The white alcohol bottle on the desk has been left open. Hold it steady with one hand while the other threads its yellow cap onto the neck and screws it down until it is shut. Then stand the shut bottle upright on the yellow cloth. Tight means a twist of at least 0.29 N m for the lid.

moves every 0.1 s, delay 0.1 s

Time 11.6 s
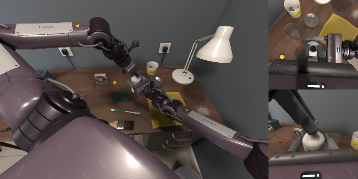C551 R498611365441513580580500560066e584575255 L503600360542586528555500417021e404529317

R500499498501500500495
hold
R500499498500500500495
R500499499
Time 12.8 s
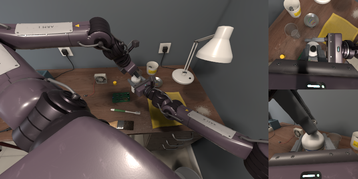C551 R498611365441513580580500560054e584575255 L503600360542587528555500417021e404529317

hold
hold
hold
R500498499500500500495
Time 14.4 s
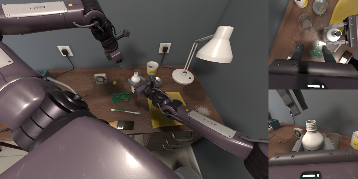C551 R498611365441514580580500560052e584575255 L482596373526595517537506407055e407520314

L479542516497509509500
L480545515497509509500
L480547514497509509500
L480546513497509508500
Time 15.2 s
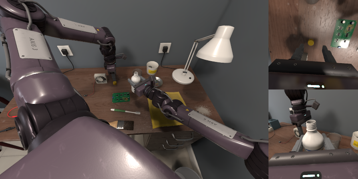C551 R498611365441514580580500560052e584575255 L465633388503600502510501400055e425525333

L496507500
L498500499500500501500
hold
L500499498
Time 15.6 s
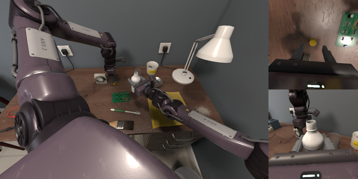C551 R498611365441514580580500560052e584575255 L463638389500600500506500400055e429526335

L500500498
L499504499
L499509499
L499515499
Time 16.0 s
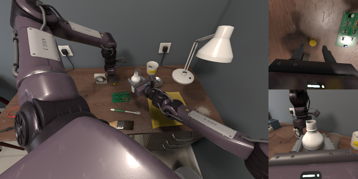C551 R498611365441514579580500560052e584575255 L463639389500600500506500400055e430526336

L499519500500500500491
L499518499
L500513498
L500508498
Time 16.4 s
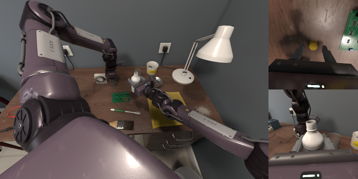C551 R498611365441514580580500560052e584575255 L462647389500600499506500400055e432529338

L500504498
L501501499501500499497
L500499499
L499498498500500500500
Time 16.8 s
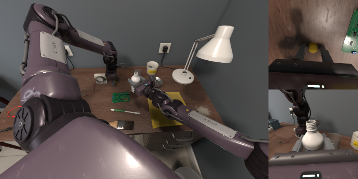C551 R498611365441514579580500560052e584575255 L463650390500600500506500400044e433531339

L500498498500500500491
L500499499500500500500
L500499499500500500491
hold
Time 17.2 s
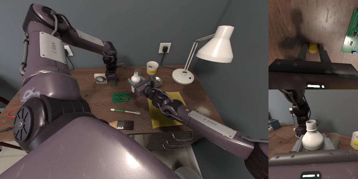C551 R498611365441514580580500560052e584575255 L463650390500600500506500400035e433531339

L500498498500500500491
hold
hold
L499493498
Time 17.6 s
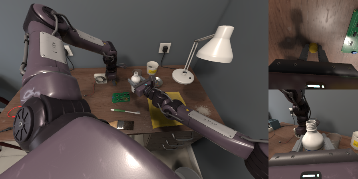C551 R498611365441514580580500560052e584575255 L463650389500600500506500400026e433531339

L500486498
L501476498
L503467496500499501500
L508460493500495501500
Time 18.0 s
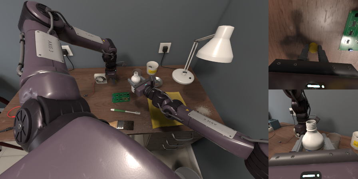C551 R498611365441514579580500560052e584575254 L463645389501600500506500400026e431528337

L513456489500490500500e496482491
L518455485500485500500
L522455482500483500500
L525456480499482500500
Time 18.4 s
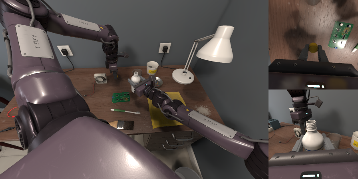C551 R498611365441513579580500560052e584575255 L469626385500600501520501402026e427521332

L526456480499482500500
L525456480500483500500
L525456480500483500500e512475492
L526458480499482500500e517471491
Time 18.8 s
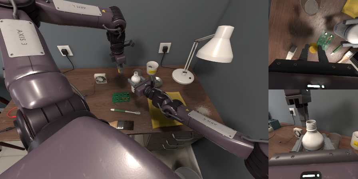C551 R498611365441514579580500560052e584575255 L480607377500600501546501411026e426515328

L527463480499482500500e519472490
L528473479500485500500e518480494
L528483478500489500500e515489499
L527493479500491500500
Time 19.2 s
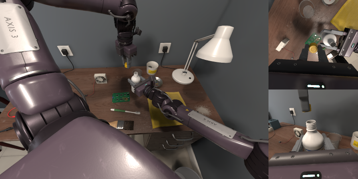C551 R498611365441513580580500560052e584575255 L491592369500600500567501426026e433503324

L524499481500493499500
L518501485500495499500
L512500490
L506499494500499500500
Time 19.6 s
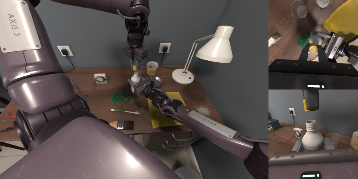C551 R498611365441514579580500560052e584575255 L502590361500600500575500434026e437502325

hold
hold
hold
L498502497
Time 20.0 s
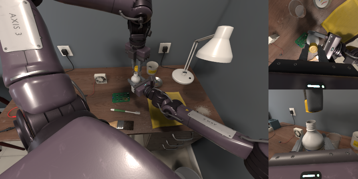C551 R498611365441514579580500560052e584575255 L503590360500600500575500434026e438501325

L496505496
L496507496
L497507497
L499505498
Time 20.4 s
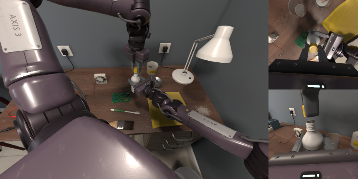C551 R498611365441514579580500560052e584575255 L502593359500600500575500434026e437503326

L500503498
L500503498
L500502498
L500501498
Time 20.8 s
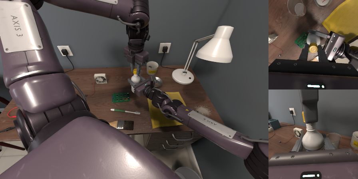C551 R498611365441514579580500560052e584575255 L502595359500600500575500434026e437503326

L500501498
L500501499
L500501499
hold
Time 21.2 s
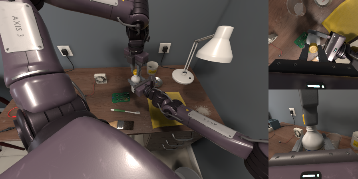C551 R498611365441514580580500560052e584575255 L502596359500600500575500434026e437504327

hold
hold
L500501498
L500504498
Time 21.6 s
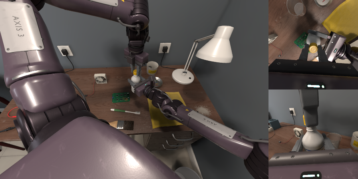C551 R498611365441514579580500560052e584575255 L502596359500600500575500434026e437504327

L500505499
L500503499500503500500
L500501499500518500500
L499500499500535500500
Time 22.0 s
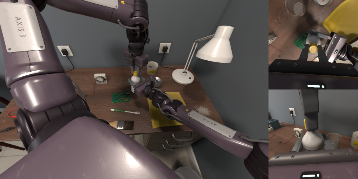C551 R498611365441513580580500560052e584575255 L502598359500600500574500433026e437505327

L499500499500546500500
L500500499501552500500
L500500499501553500500e505498500
L500500499500553500500
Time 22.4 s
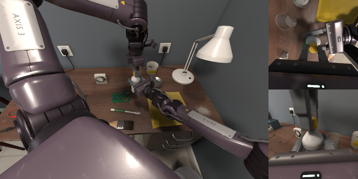C551 R498611365441514580580500560052e584575255 L502598359500600500518500402026e439502325

L500500500500554500500e503502503
L500500500501554500500
L500500499501553500500e503502502
L500500499501553500500e503503503
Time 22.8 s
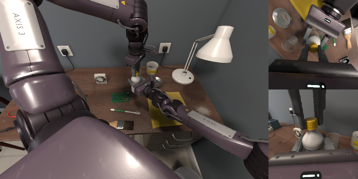C551 R498611365441514580580500560052e584575255 L502598360500600500440500420026e439501325

L501500499500554500500e503503504
L501500499500554500500e503501503
L501501498501554500500e504499501
L501500498501554500500e502501502
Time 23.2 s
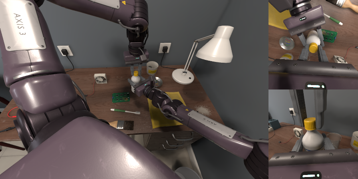C551 R498611365441514580580500560052e584575255 L502598360500600499401500489026e439502326

L501500498500553500500
L500500498500553500500e502502502
L500500498500554499500
L500501498500554500500e501503504
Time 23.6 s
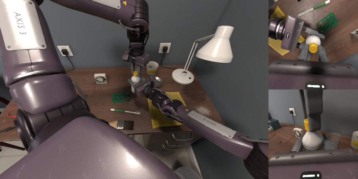C551 R498611365441513580580500560052e584575255 L502598360500600500424500565026e439501326

L500500498501554500500
L500501498500554500500e502502502
L500500498500554500500e502503503
L500500498500554500500e502500501
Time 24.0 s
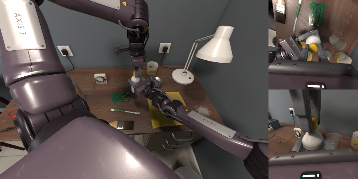C551 R498611365441513580580500560052e584575255 L502599359500600500496500600026e439502326

L500500498500553500500e502501502
L499500498500552500500
R499498498501499500505 L499500498500545500500
L499500498501535500500
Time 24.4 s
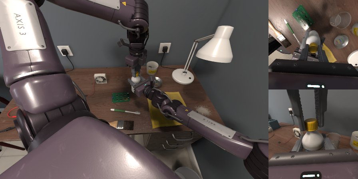C551 R498611365442514580581500558051e584575255 L502599359500600500569500573026e439501326

L500500498500521500500
R499498498500497500500
R499499498 L500500498
hold
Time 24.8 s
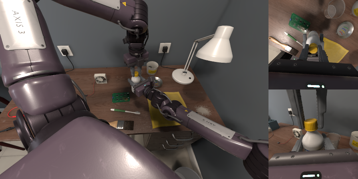C551 R498611365443513581582500558052e584576255 L502599359500600500587500549026e440500324

hold
hold
L500500498500502500529
hold
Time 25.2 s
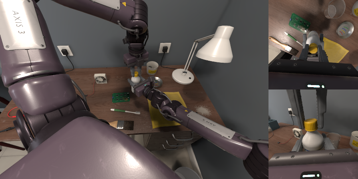C551 R498611365443513581582500558052e584576255 L502599359500600500587500549026e440500324

hold
hold
R501499499
hold
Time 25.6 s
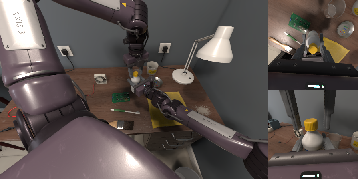C551 R497611365441513580580500560052e584575255 L502599359500600500588500548055e440500324

L500495499
L499490499
L495486502500499500500
L489484506500496500500e494500497
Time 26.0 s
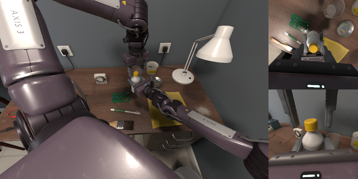C551 R498611365441513580580500560052e584575255 L502597359500600500588500547055e440499324

R504499497 L482484512500491500500e490502497
R510500495500502500500 L474488517500487500500e488503498
R521501492500504500500 L469492520500484500500
R533503488500505500500e520497486 L467495521501483501500
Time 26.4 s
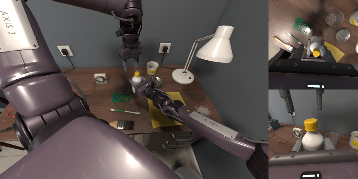C551 R500611365442513580581500559052e585575254 L494591365500600499582500558055e435499322

R543503484500507500500e525497481 L468496520501484501500
R549503482501508500500e527498475 L471495518500486500500
R551505481500509500500 L477496514500489500500
R551507481500509500500 L483497510501492501500
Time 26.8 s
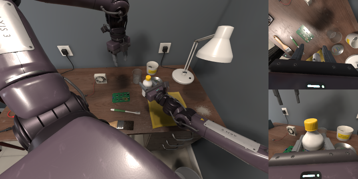C551 R518613358451513586587500550052e596574245 L480590374500600499565500576055e429502320

R549511481501508500500 L490498505
R545516482501507500500 L497499501500499500500
R540519485500507500500
R532520488500506500500
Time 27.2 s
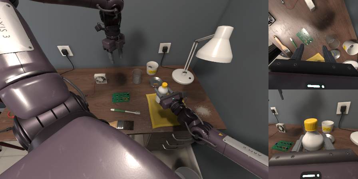C551 R539619351462513592592500539052e605575232 L475589378500600500559500580055e428502320

R523518491500505500500
R513515494
R506509497e498503501
R502506498e498501503
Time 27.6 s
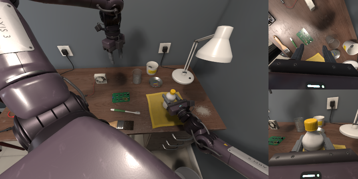C551 R550627347468513594595500532052e607579227 L475589378500600500559500580055e428502320

R500502499
hold
hold
hold
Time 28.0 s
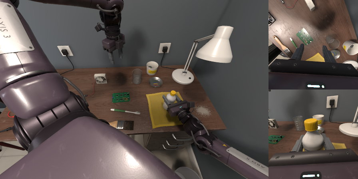C551 R550629347468514594595500532052e606579227 L475589378500600500559500580055e428502321

R500500498500500500533
hold
hold
hold
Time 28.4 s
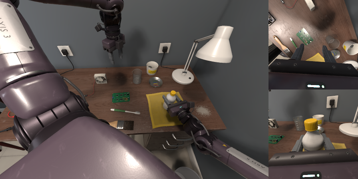C551 R550629347468513594595500532052e606579227 L475589378500600500559500580055e428502321

hold
hold
R500498499
hold
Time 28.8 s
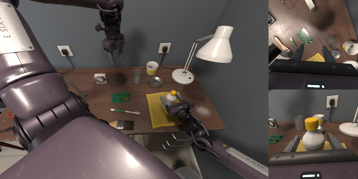C551 R550629347468514594595500532085e606579227 L475589378500600500559500580055e428502320

hold
R502498494
R504496488
R507493479
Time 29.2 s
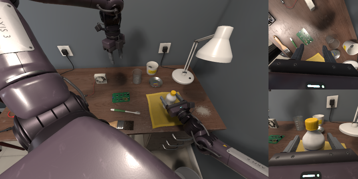C551 R551628346468514594595500532085e607579226 L475589378500600500559500580055e428502320

R509492471
R511490465
R512489463
R512490465
